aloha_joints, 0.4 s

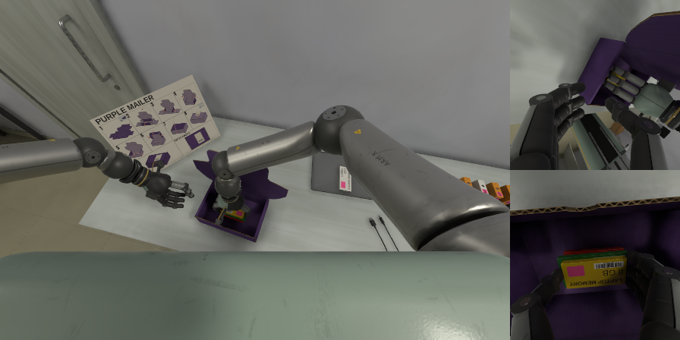R joints 72 -6 -118 83 -60 -15 108, 377 87 42, 1 3 -100, 33 94 3, 93, tips 0 -56 145, 23 54 147, 0 55 147, -23 55 147. L joints 82 68 -122 107 -36 18 -137, 391 252 133, -8 -58 -81, 16 -81 56, 30, tips 0 25 145, 23 -23 147, 0 -23 147, -23 -23 146. Torso joints 872. Base. Head 0 60. Camera 122 3 801, 50 0 -87, 0 -100 0
[1.436, 1.186, -2.129, 1.864, -0.635, 0.322, -2.384, 0.24, 0.000, 0.025, 0.145, 0.023, -0.023, 0.147, 0.000, -0.023, 0.147, -0.023, -0.023, 0.146, 1.254, -0.103, -2.055, 1.440, -1.055, -0.270, 1.889, 0.74, 0.000, -0.056, 0.145, 0.023, 0.054, 0.147, 0.000, 0.055, 0.147, -0.023, 0.055, 0.147, 0.872, 0.000, 0.000, 0.000, 0.000, 1.048]

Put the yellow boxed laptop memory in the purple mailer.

[1.437, 1.186, -2.128, 1.864, -0.635, 0.322, -2.384, 0.24, 0.000, 0.025, 0.145, 0.023, -0.023, 0.146, 0.000, -0.023, 0.147, -0.023, -0.023, 0.146, 1.252, -0.099, -2.056, 1.444, -1.051, -0.274, 1.889, 0.82, 0.000, -0.062, 0.145, 0.023, 0.059, 0.147, 0.000, 0.059, 0.147, -0.023, 0.058, 0.147, 0.872, 0.000, 0.000, 0.000, 0.003, 1.046]
